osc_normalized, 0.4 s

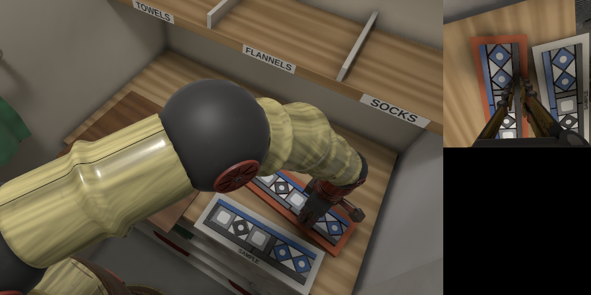R 598 -360 43, 0 1 -100, -98 20 0, 14. Base. Camera 193 -290 845, 49 27 -83, 52 -85 3

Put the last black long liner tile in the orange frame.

[-0.007, 0.003, -0.008, 0.000, 0.000, 0.000, 0.84, 0.000, 0.000, 0.000]
